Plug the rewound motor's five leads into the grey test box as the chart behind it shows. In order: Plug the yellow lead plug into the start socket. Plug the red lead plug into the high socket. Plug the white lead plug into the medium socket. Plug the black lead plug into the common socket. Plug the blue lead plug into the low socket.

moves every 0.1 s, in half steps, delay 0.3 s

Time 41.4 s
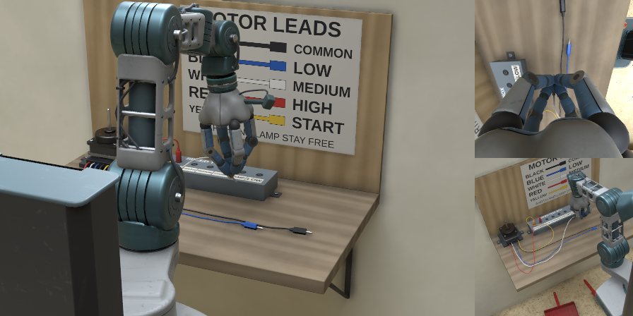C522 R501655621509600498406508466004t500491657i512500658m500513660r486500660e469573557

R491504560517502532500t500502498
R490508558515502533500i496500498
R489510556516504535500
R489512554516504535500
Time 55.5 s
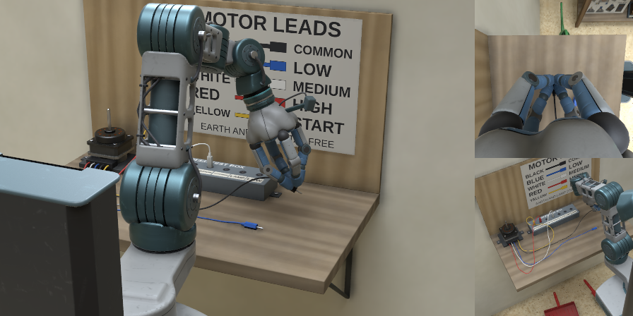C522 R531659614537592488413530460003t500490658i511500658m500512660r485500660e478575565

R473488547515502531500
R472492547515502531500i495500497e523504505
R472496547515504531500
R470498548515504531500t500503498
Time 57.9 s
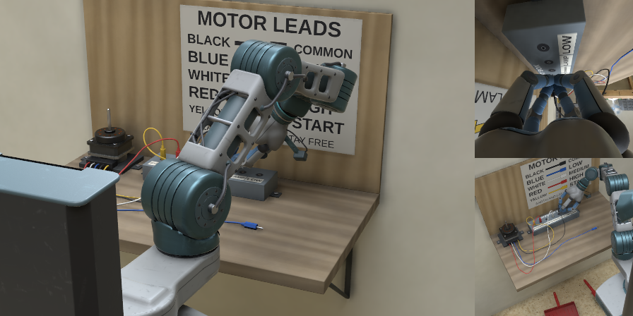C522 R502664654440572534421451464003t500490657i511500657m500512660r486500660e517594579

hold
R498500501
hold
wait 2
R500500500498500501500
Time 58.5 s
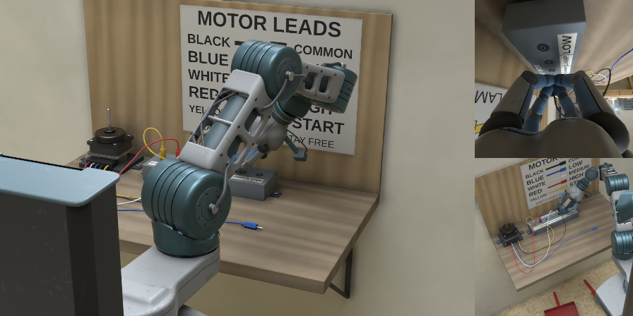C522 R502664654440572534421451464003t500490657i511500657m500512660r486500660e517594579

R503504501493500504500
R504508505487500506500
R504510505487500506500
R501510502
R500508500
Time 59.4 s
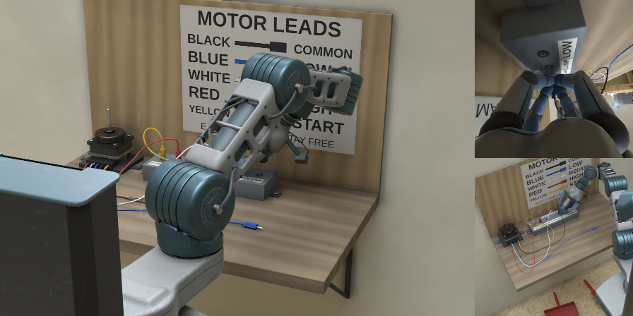C522 R502666655437572528423445468003t500490657i511500657m500512660r486500660e521601583

R502508499
R500508500
R500506500
hold
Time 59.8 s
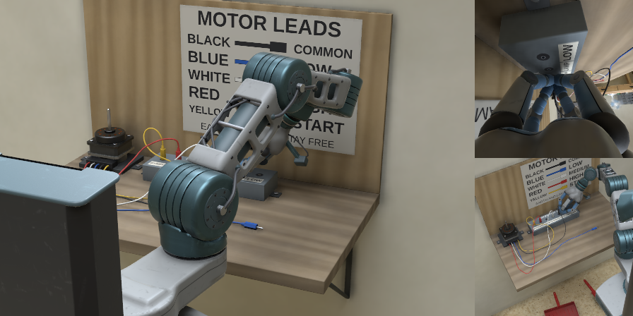C522 R502667655437572529423445468003t500490657i511500657m500512660r486500660e522601583

hold
R497498503494502487500i496500498
R493494504488502477500t500498500i500500499m500494496r506500497
R489490506486502471500t500488500i510500500m500504497r497500497
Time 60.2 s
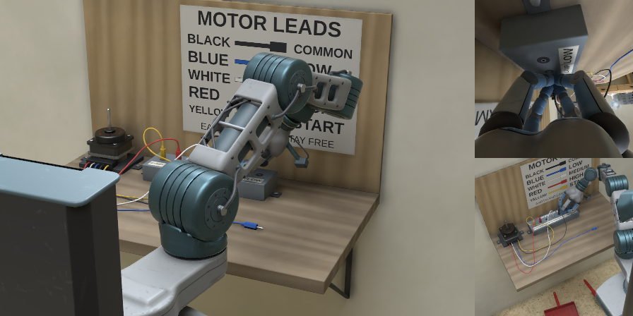C522 R502668655437572529423445468003t500490657i511500657m500512660r486500660e522601583

R491488505485502467500t500482500i517500500m500511497r491500498
R489486506482502466500m500512498r490500498
R487486506482502466500t500492500m500513499r490500499
R488492508484502465500t500498500i503500500m500509499r492500499
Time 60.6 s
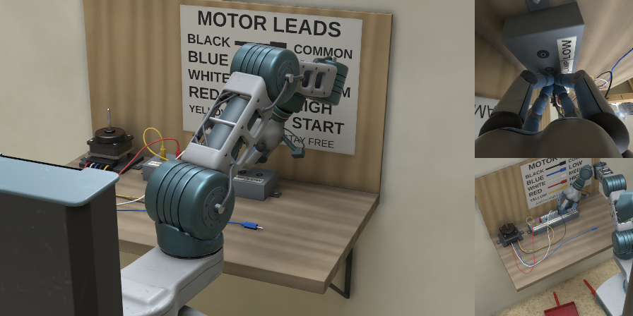C522 R502667655445580525417452471005t500489657i512500657m500512660r486500659e515596583

R488496508484502465500t500501500m500503500r497500500
R486496509484502465500i499500500m500499500r500500501
R486496509482502466500t500502500i498500500m500498501r502500501
R486496509484502465500
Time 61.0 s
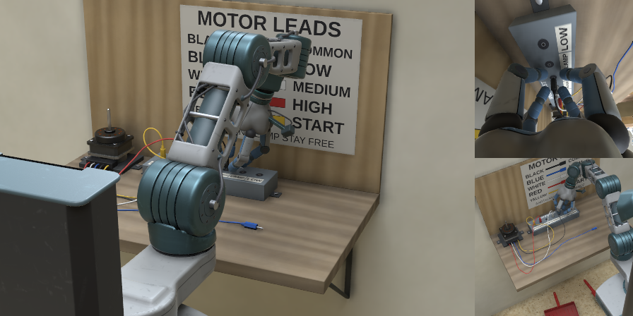C522 R500666656469594514406472478035t500472657i528500657m500526657r475500657e502590584

R487496506486502471500
R492496503492502482500i499500500
Rt500501500
Ri499500500
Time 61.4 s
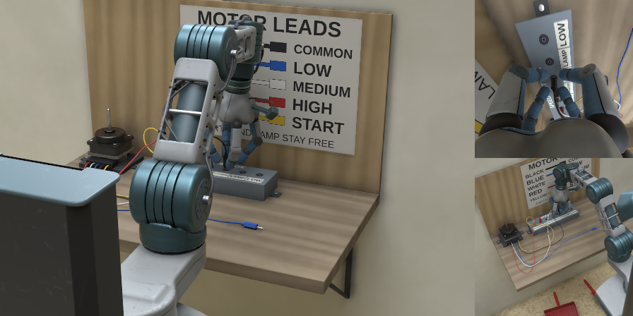C522 R498666657489599504402490481033t500474657i527500657m500525657r475500658e489588587

R498500501i499500500
Rt500504501i495500500m500494500r505500500
hold
Rt500504500i495500500r505500500
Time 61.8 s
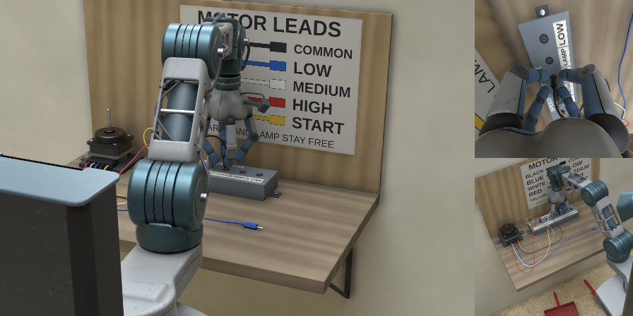C522 R498665658499600499402499482032t500475657i526500657m500525658r475500658e484588588

Rt500506500i495500500m500494500r505500500
Rt500506500i495500500m500494500r505500500
Rt500505500i495500500m500494500r505500500
Rt500506500i495500500m500494500r506500500
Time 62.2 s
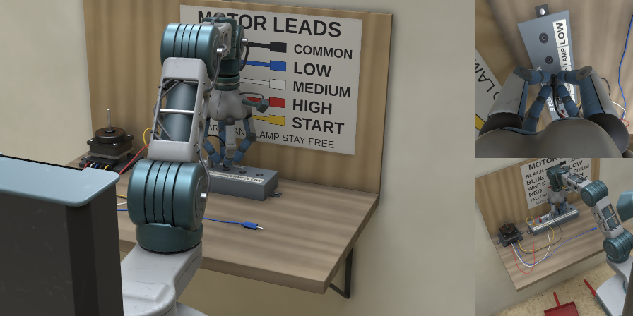C522 R497665658500600500402500482024t500478658i522500657m500521658r479500658e484588588

Rt500506500i495500500m500494500r506500500
Rt500501500i495500500m500499500r501500500
Ri495500500m500500499r500500499
Rt500508496i492500496m500488494r511500495
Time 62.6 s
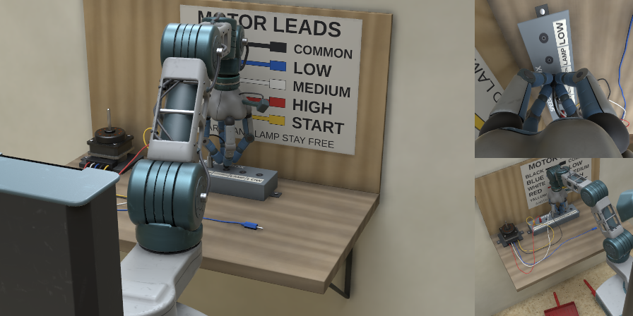C522 R497665658500600500402500482011t500485658i516500658m500514658r484500658e484588588

Rt500520489i476500484m500471482r529500483
Rt500525485i469500476m500464475r536500476
hold
Ri470500478
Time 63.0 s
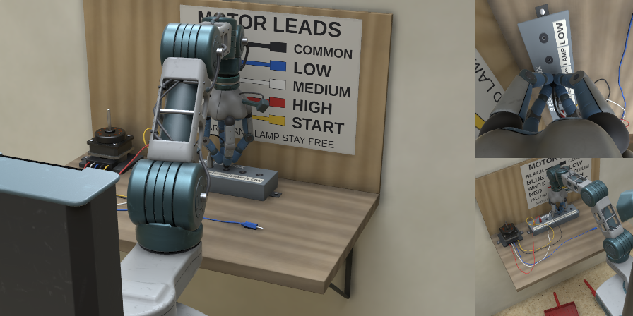C522 R497665658500600500402500482010t500485658i512500658m500515659r484500658e484588588

hold
R500500500
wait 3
R500502500
R500506500
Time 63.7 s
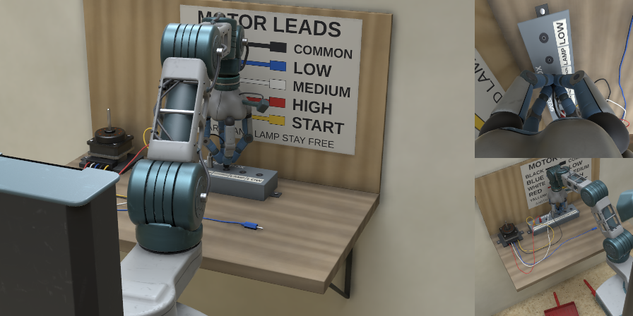C522 R497665658500600500402500482006t500488657i510500657m500512658r487500658e484588588

R502510499
R502514499t500526483i467500474m500462471r538500471
R500516500t500528481i464500470m500459467r541500467
R500518500t500531478i461500465m500456462r544500462
R500520500
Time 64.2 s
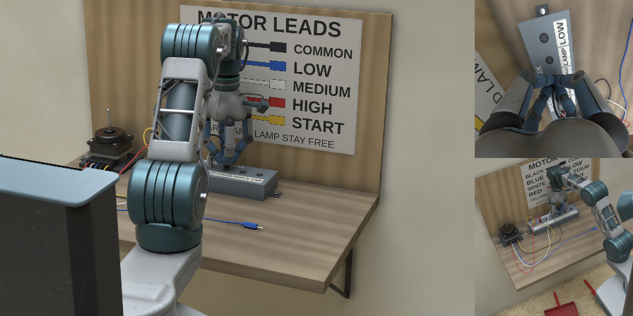C522 R497666658500600500402500482006t500488657i510500657m500512658r487500658e484588588

R500516500i461500466r544500463
hold
hold
R500506500t500527481i465500470m500460467r540500467
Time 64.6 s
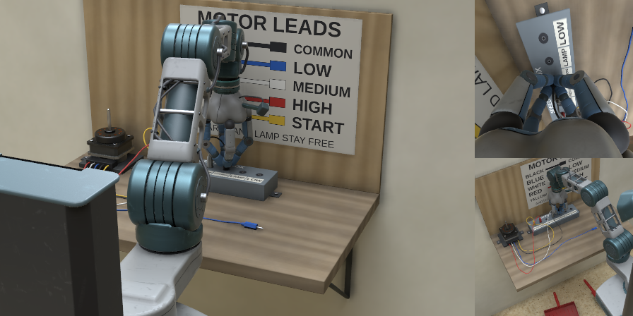C522 R497667658500600500402500482005t500488657i510500656m500512658r487500658e484589588

R500500500t500512491i483500486m500479484r522500484
R500498500t500493499i506500499m500503497r497500497
R502494499t500487501i515500502m500513500r488500500
R501478497t500485501i517500502m500515500r487500500
R503464495499500498500m500514501r488500501
R503448484500498494500t500497501i505500501m500505501r495500501
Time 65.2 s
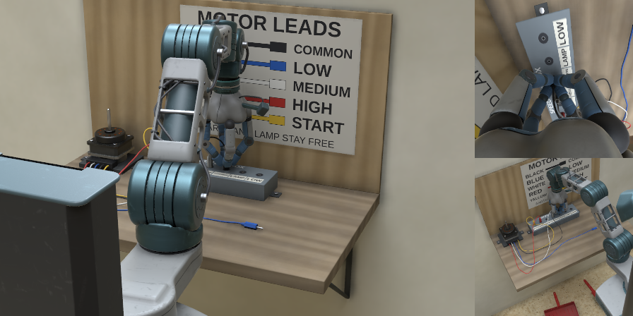C522 R497667658500600499402500482007t500487656i511500655m500513657r486500657e484589588

R504436473500498487500t500501500r499500500
R506444460497498480500m500498500r501500500
R506460454497498473500i499500500
R506476441496498468500m500499500r501500500
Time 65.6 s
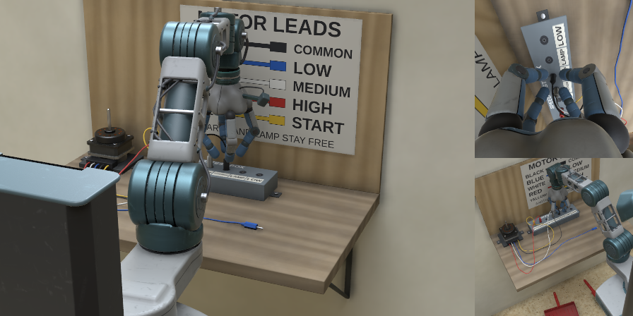C522 R498660656502600500402502482036t500473657i527500657m500527657r473500657e483587586

R510488423492498465500
R515502413488498464500
R518514410485500463500
R518524410482500464500
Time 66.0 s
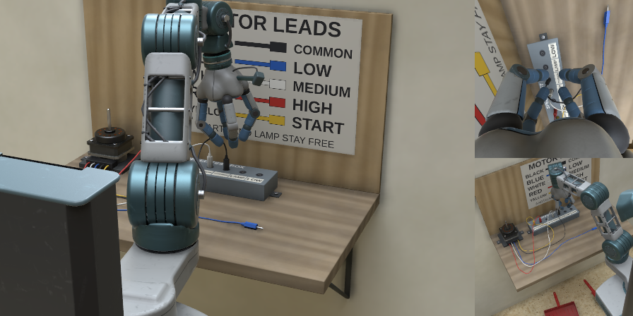C522 R500650647518598500404518481032t500474657i526500658m500526657r474500657e474582581

R517534412478500467500
R517540418475500470500
R516544427474500473500
R513546439473500475500
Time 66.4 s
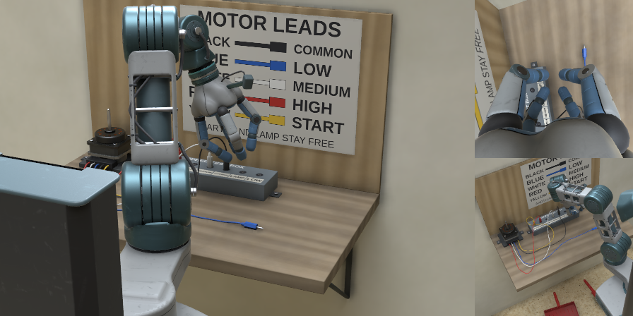C522 R504651631539592494410537478032t500474657i526500658m500526657r474500657e468577571

R510546448473498477500
R508546460472498480500
R506546468475498483500
R504542480481498487500
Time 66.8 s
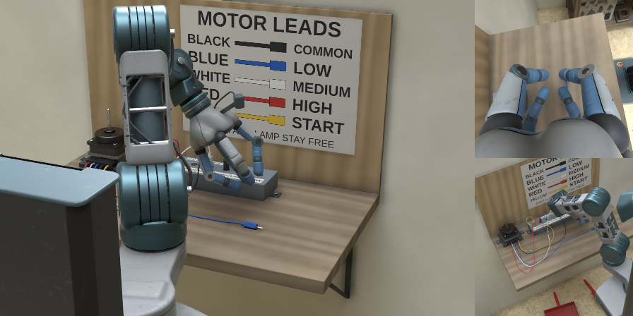C522 R508660612559577477420552469032t500474657i526500658m500526657r474500657e464578573

R503530489489498493500
R501518496495498497500
hold
hold
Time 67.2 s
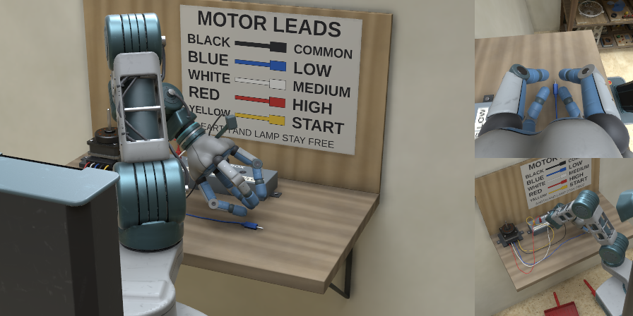C522 R510669605569564466428555458032t500474657i526500658m500526657r474500657e459583583

hold
hold
hold
R502500499
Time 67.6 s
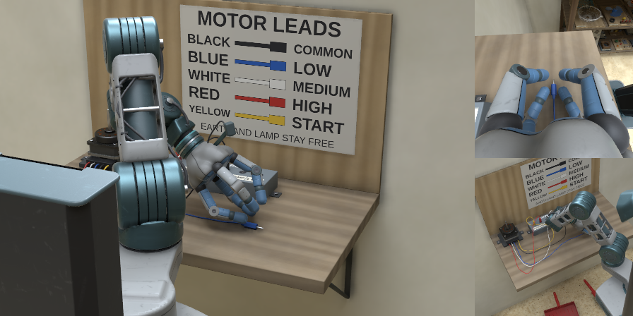C522 R510672605570562465429555456032t500474657i526500658m500526657r474500657e458585585

hold
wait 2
R500514500t500504500i494500499m500495500r504500500
R500526500
R500526500t500504500i494500500m500495500r505500500
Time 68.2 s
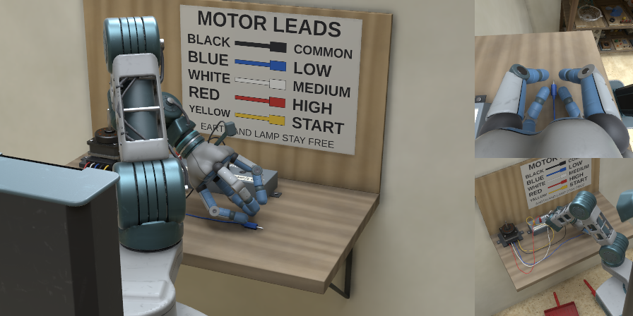C522 R510672605570563465429555457032t500474657i526500658m500526657r474500657e458585584

R500518500t500504500i495500500m500495500r505500500
R500510500t500504500i496500500m500495500r505500500
R502504499t500504500i495500500m500495500r505500500
Rt500505500i495500500m500495500r505500500
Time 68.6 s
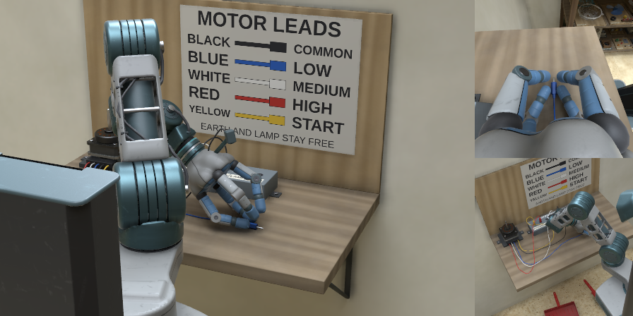C522 R510676605570562465429555456023t500479657i520500657m500521658r478500657e458586586

R500500500t500504500i495500500m500494500r505500500
Rt500505500i495500500m500494499r506500499
R500502500t500505500i495500500m500493499r507500499
Rt500505500i495500500m500492498r507500499
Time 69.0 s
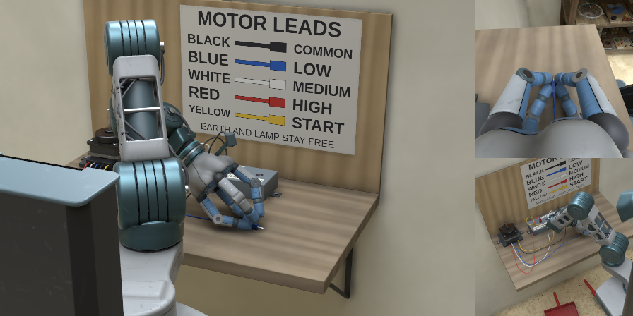C522 R511677605570563465429555457014t500484657i515500657m500517658r483500658e458587587

R500502500t500505500i495500500m500491498r508500499
Rt500506500i494500500m500491498r509500498
R502504499i495500499m500490498r510500498
R502502499t500505497i493500496m500490495r510500495
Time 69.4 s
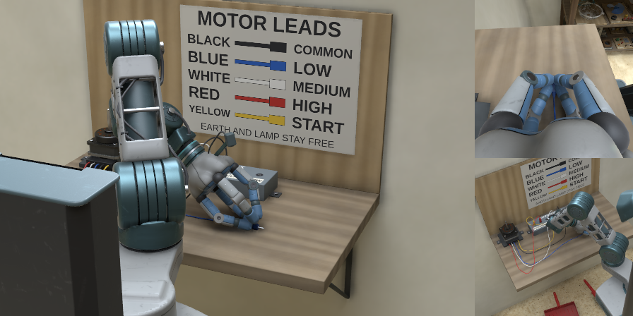C522 R510677605570563465429555457008t500488658i511500658m500515660r484500659e458587587

R504498499t500507496i490500495m500487494r513500494
R504492499
R502486499i491500496
R500480500504500505500t500506497m500487494
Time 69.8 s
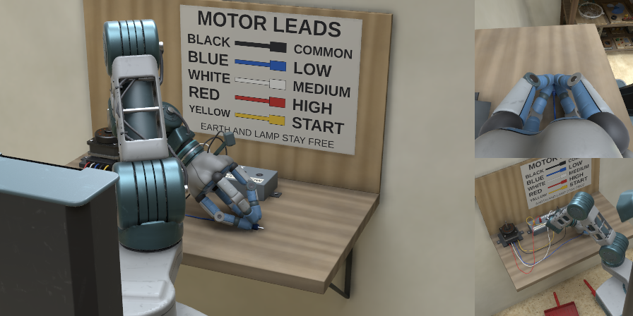C522 R510677605570563465429555457006t500490659i510500659m500515661r485500661e458587587

R503474501508500512500
R507464502513502519500i492500495
R506460506515502525500t500505497
R508460512516504528500
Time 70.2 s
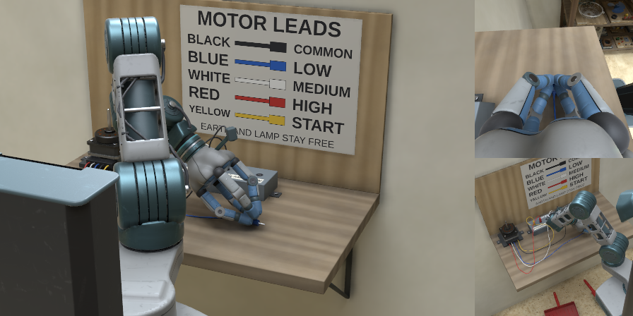C522 R510674605568565466427554457005t500490659i510500659m500514661r485500660e459585585

R509460516518504528500i493500496e532478445
R511464520518504528500t500504497
R508466525518502528500
R512470530518502528500
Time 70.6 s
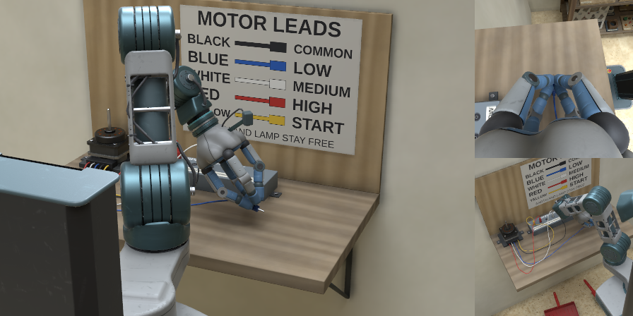C522 R512666607554580473417544465005t500490658i510500658m500514660r486500660e466578573

R513474532518504528500t500504498i494500497
R511478532518504528500
R511480534518502528500
R515482537518502530500t500504498
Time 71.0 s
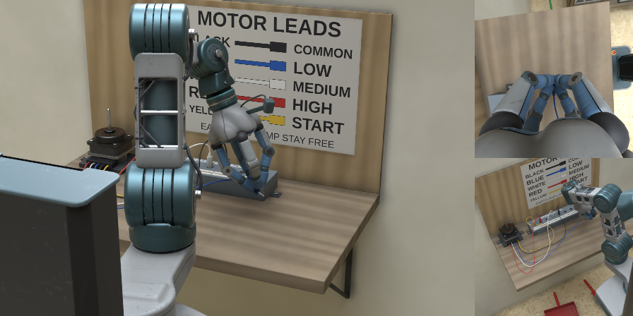C522 R513660612538591482410532470005t500489658i510500658m500513660r486500660e473575563

R513486540518504530500t500503498i495500497
R513490538518504530500
R513492538518502530500
R513496538518502530500
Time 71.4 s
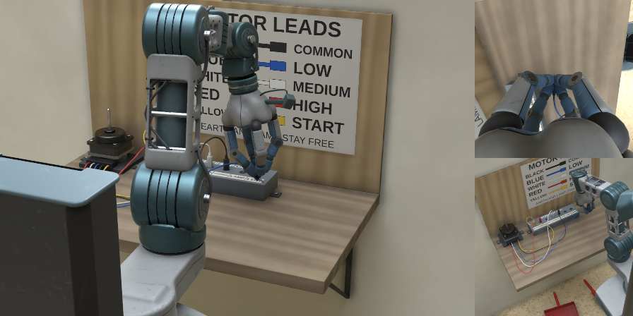C522 R515655621516599495404514476005t500489658i510500658m500513660r487500660e480574560

R513500538518504530500i495500497
R511504539518504530500t500503498
R510506537521504531500
R509510535521502531500t500502498
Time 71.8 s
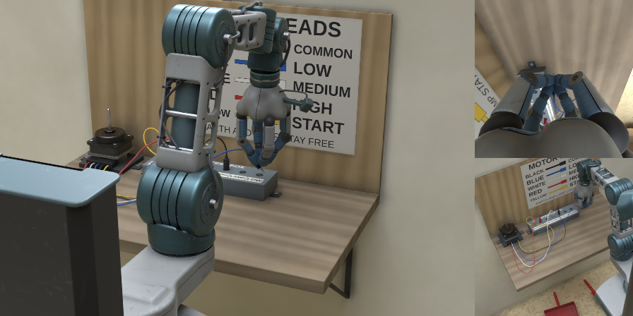C522 R517654629496600507402497478005t500489657i510500658m500513660r487500660e489575560

R511512532519502532500
R508516531517504532500
R507520527519504532500i496500497
R506522523519504532500
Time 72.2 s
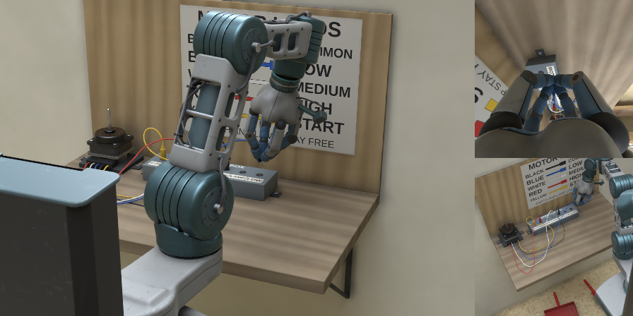C522 R518655637476595520404481478005t500489657i510500658m500513660r487500660e502579564

R505522522519504532500
R504526518518504530500
R503528514515502527500
R501524508511502520500
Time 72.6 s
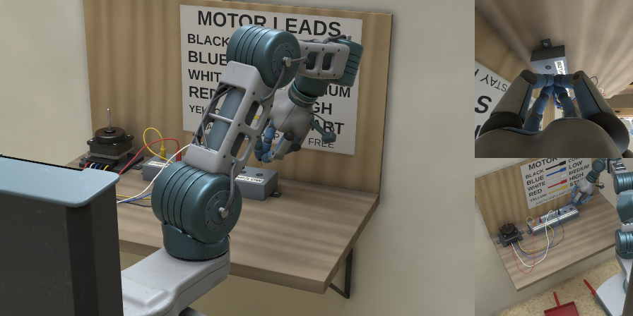C522 R520658643457585532410463477005t500489657i510500657m500513660r487500660e515585568

R499520504506502513500
R498510501
R500504500
hold
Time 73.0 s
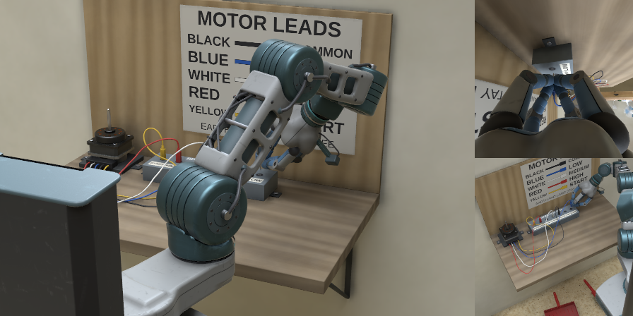C522 R520663646445573540416452474005t500489656i511500657m500513660r487500660e525592570

hold
hold
R501506502503500503500
R503510503507500508500
R506512504508500510500
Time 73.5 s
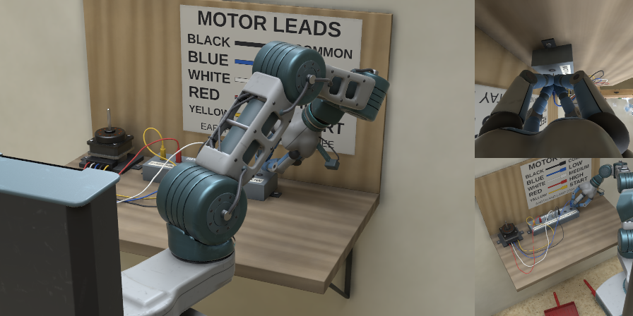C522 R520664646444572541417451474005t500489656i511500657m500513660r487500660e526593570

R503510503
R498508501
R498508501
R500506500
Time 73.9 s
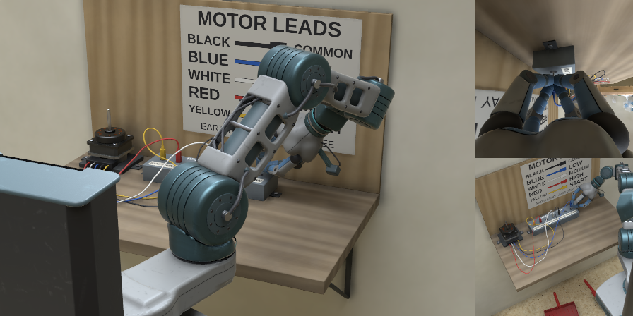C522 R520665647442569543419448473005t500489656i511500657m500513660r487500660e529595570

R500506500
R500506500
R500508500
R500510500
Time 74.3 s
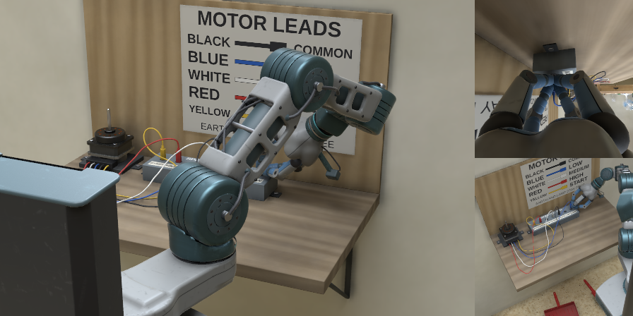C522 R520667647441567544420447472005t500489656i511500657m500513660r487500660e529596571

R500508500
hold
hold
hold
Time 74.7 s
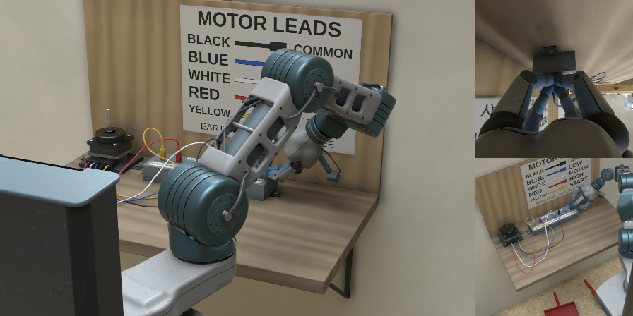C522 R520668647440567544420447472005t500489656i511500657m500513660r487500660e530597571

R499498503492500490500t500500499i498500499m500491496r509500496
R495494504485500482500t500493501i506500500m500499497r501500497
R491492505482500477500t500484501i516500501m500508497r492500498
R494490506480500473500t500483501i518500501m500511498r489500498
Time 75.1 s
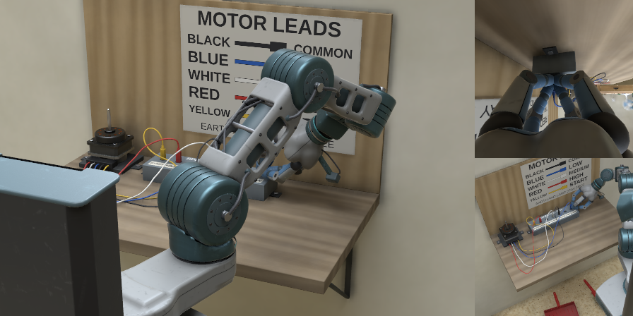C522 R520668647440567544420447472005t500489656i511500657m500513660r487500660e530597571

R494488506478500472500t500488500m500512498r488500498
R492488507478500472500i506500500m500511499
R492490507480500471500t500500501m500505500r497500500
R490492508480500471500t500502500i499500499m500501500
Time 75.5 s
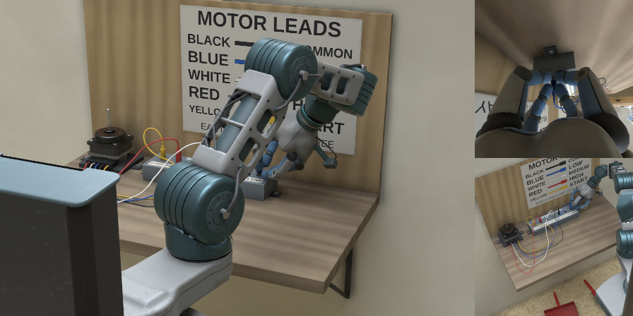C522 R520667647452580535412458478022t500477657i522500658m500518658r482500658e521591572

R490496508478500472500t500503500i498500500m500498501
R491498509478500472500r501500500
R490496508480500471500t500502500
R490496508480500471500i499500500m500499500
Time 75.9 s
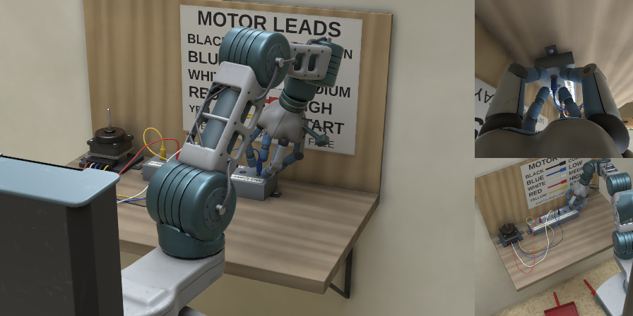C522 R518666648470593522405473483036t500472658i528500658m500527657r475500657e510587575

R490498508480500473500i499500500
R490498508484498476500
R493498504491500484500t500501500i499500500
R496498501496500493500i499500500
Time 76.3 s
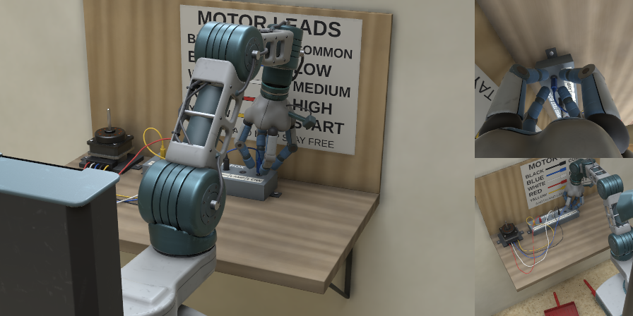C522 R517665649489599507402490486032t500474657i526500658m500525658r475500657e499586580

hold
hold
Rt500505500i495500500m500494500r505500500
hold
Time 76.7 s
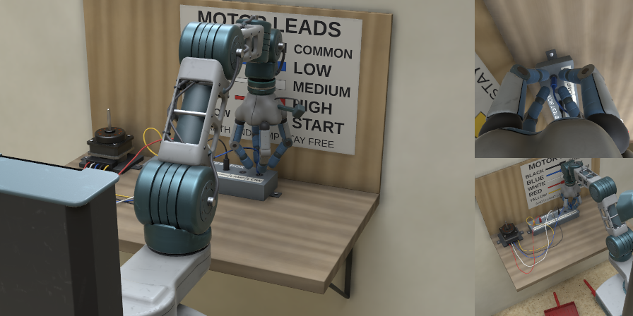C522 R516665650499600500401499486031t500475657i525500658m500525658r475500657e493587583

Rt500505500i495500500
Rt500505500i495500500m500494500r505500500
Rt500505500i495500500m500494500r505500500
Rt500505500i495500500m500494500r505500500
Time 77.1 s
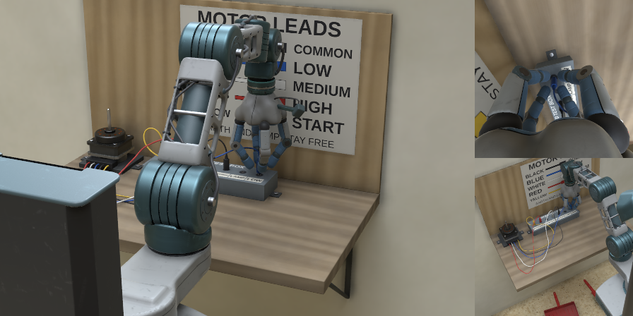C522 R516665650500600499401500486023t500479657i522500658m500521658r478500657e493587584

Rt500505500i494500500m500494500r505500500
Rt500505500i495500500m500499499r505500500
Rt500501500i494500500m500500499r500500499
Rt500502499i499500499m500497498r502500499
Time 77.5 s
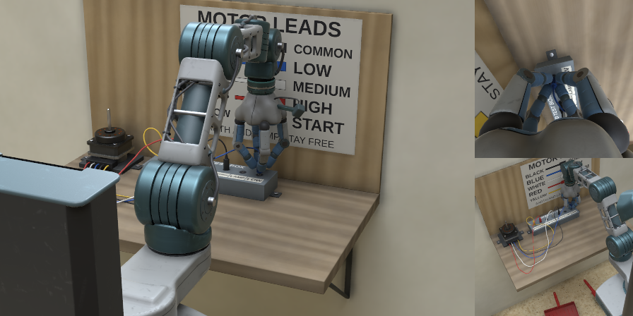C522 R516665650500600499401500486012t500484658i517500658m500515658r483500657e493587584

Rt500513493i482500489m500479489r519500489
Rt500523486i468500477m500464477r534500478
Rt500523486i468500477m500465476r534500477
hold
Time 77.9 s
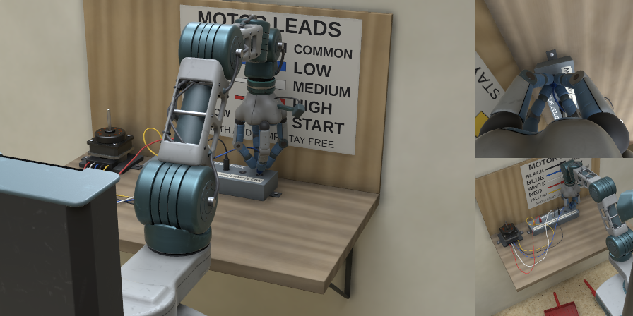C522 R516665650500600499401500486009t500486658i513500658m500515658r484500658e493587583

R502500499r532500478
hold
hold
hold
